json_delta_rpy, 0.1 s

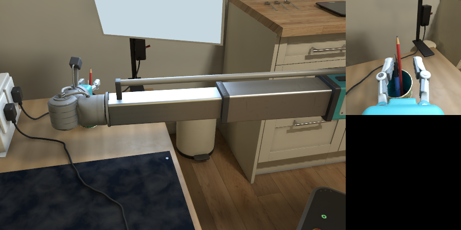R 888 458 900, 48 -87 -11, -88 -48 0, 32. Camera 226 1038 1329, 46 -71 -54, -84 -55 0

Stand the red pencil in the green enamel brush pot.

{"arm": {"position": {"x": 0.2, "y": 0.1, "z": 10.8}}}
